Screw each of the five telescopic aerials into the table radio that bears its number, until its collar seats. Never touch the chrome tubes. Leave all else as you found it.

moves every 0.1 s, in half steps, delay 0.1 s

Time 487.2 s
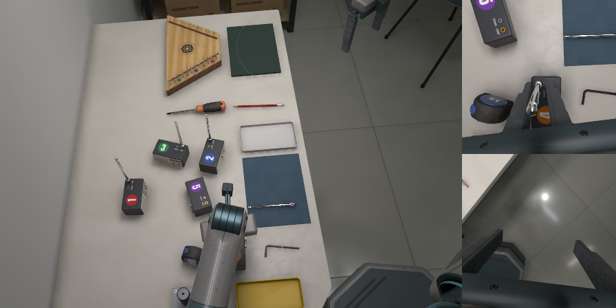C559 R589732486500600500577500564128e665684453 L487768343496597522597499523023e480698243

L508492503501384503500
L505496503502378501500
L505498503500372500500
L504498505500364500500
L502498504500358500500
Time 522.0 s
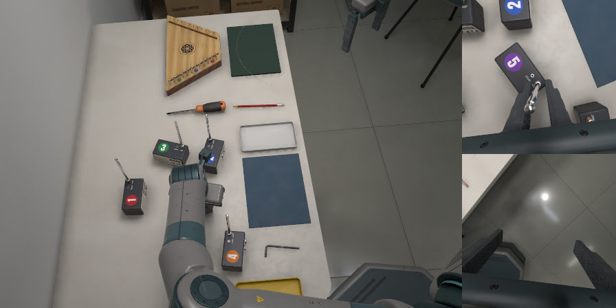C559 R590732487500600500577500564128e665683453 L470767366504597522598500482023e482663276

hold
hold
hold
L503500499502516501500e493522500
L502502501500554500500e479570491
L499506502500592500500e471614493
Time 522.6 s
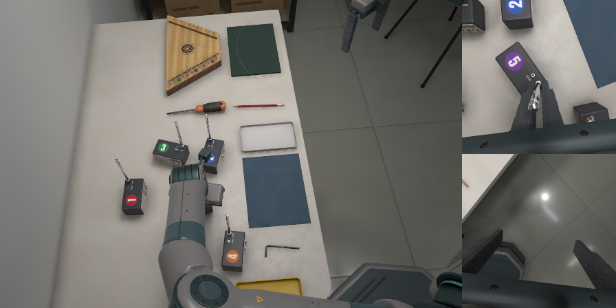C559 R590732487500600500577500564128e665683453 L470767366505597522598500478010e481666275

L496506502501620498500e471640504
L493506503501634498500e479642524
L494506501503638499500e488620547
L496506502503638499500
L499506502502638501500
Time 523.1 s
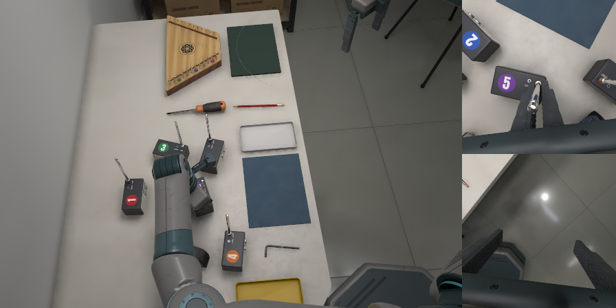C559 R589732486500600500577500564128e665684453 L469767367520597512556499417010e477687277

L501506503502642501500
L501506503502648501500e515510589
L503506502500654500500
L503506502499656502500
L504506501499658502500e517496562
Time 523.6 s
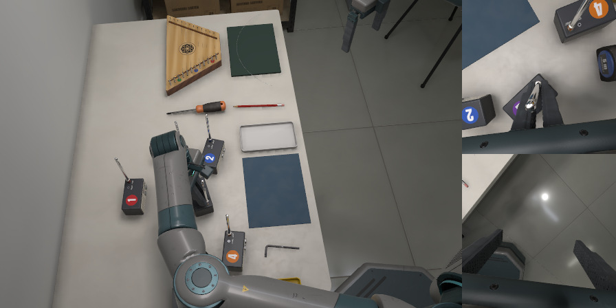C559 R590732487500600500577500564128e665683453 L469767368521597491459500409010e479692293

L506506499500658500500
L504506498500658500500
L505506496500658500500e502494504
L504506493500658500500
L504506493500658500500e493490474
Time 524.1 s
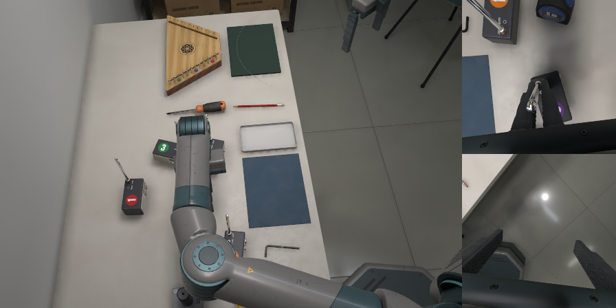C559 R590732487500600500577500564128e665684453 L471767369498597477400500508010e481690299

L503506492498658499500e490498457
L501506491498658499500
L499506490498660499500
L499506490500658500500
L498506489500652500500e487506422
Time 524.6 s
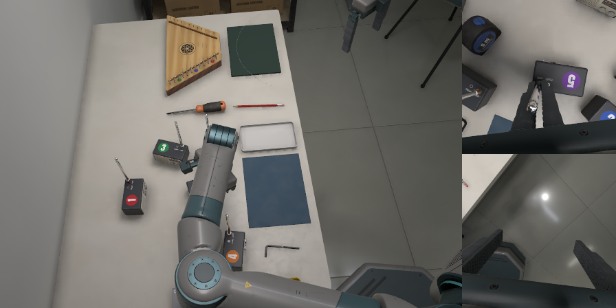C559 R590732487500600500577500564128e665684453 L472767368480597490453500588010e479689291

L497506491499646502500e490506418
L497506491499640502500e493506428
L496506492499636502500e495508432
L494506494500632500500e497512440
L494506494500628500500e498512448
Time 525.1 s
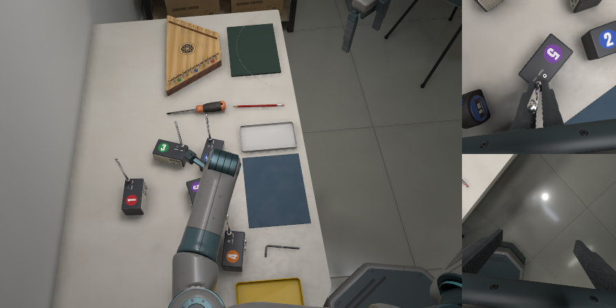C559 R590732486500600500577500564128e665684453 L472767367481597512552499586010e477690274

L494506494499616502500e499512468
L495506497499580502500e500508486
L497506498499544502500
hold
hold
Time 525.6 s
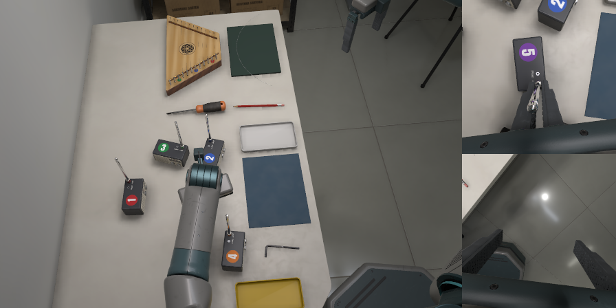C559 R590732486500600500577500564128e665684453 L471767366493597522595499532010e477692267

hold
L499506497500500500513
hold
hold
L503496499500476500500
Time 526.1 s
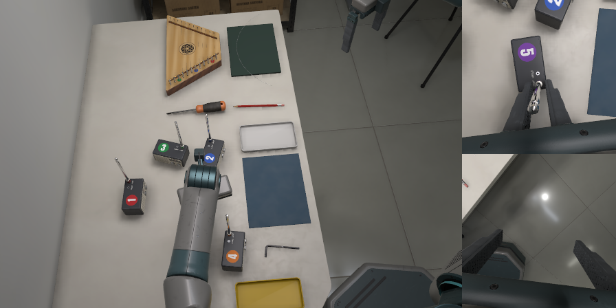C559 R589732487500600500577500564128e665684453 L470768366494597522596499530023e477692267

L506490502499440502500
L508488503499406502500
L507490504499386502500e501488553
L505494503502376501500
L505498503502368501500e503514572
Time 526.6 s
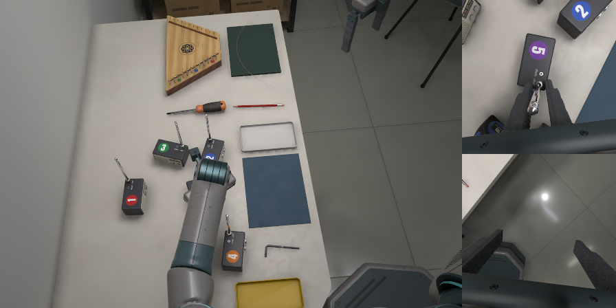C559 R590732486500600500577500564128e665683453 L471767367484597515569500573023e477690273

L503500502502360501500
L502500504499354502500
L501498506499348502500e512502590
L501496506499346502500e515494592
L499496504499344502500
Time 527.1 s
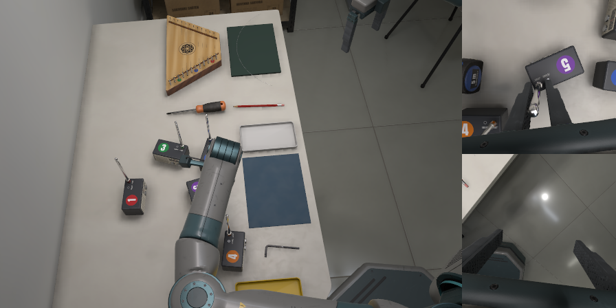C559 R589732487500600500577500564128e665684453 L471767368478597495475500597023e478692289

L498496503499344502500e517502576
L497498501500344500500
L497498501500344500500
L497500498500344500500e508516532
L497498498499344502500
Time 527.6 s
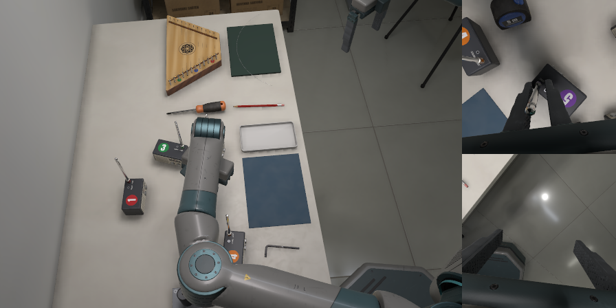C559 R590732487500600500577500564128e666683453 L471767369493597478405500532023e480693298

L495498497499344502500
L496498495499344502500e496512485
L494498494500344500500
L496498492500346500500e490506450
L499498494500350500500e487512441
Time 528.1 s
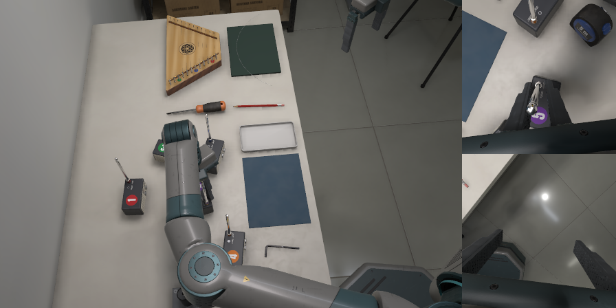C559 R590732487500600500577500564128e666683453 L470767368516597483429500429023e480695296

L500498493500354500500
L502496494501356498500
L503498492501358498500
L504498493501362498500
Re491500499 L504498493501366498500e496496430
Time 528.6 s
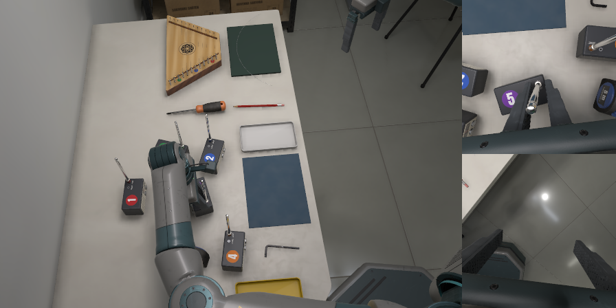C559 R590732487500600500577500564128e666684453 L469767367522597505525500403023e477697281

L505496496501370498500e498490438
L505496496500374500500
L507496497500386500500
L507498497503420499500
hold
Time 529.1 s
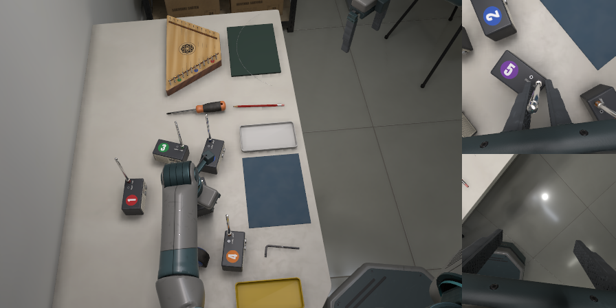C559 R589732486500600500577500564128e666683453 L470767366509597520592500460023e476695268

hold
L503498499500496500477
hold
hold
hold
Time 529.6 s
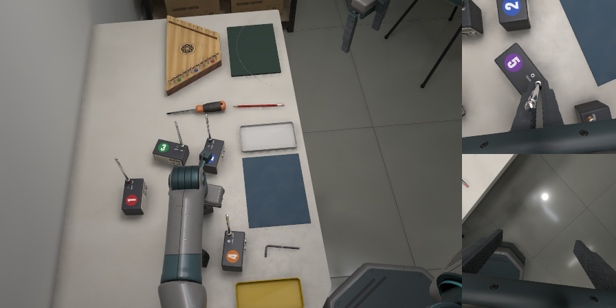C559 R589732486500600500577500564128e666683453 L470767366505597523598500478009e476695266

L501498498500508500500
L500502500500542500500
L498504499500578500500
L497506501500606500500e498510549
L499506502499620502500
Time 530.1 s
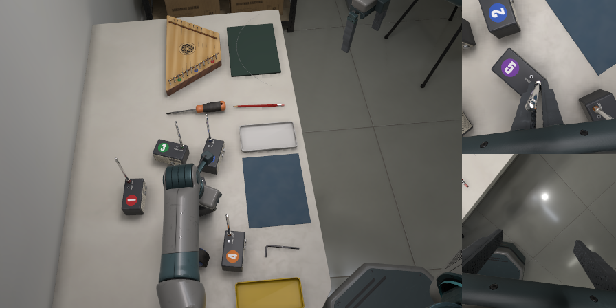C559 R590732486500600500577500564128e666683453 L470767366513597520585500447009e476696269

L498506503499626502500
L499506504499632502500
L499506504500638500500
L502506504500642500500
L502506504500646500500
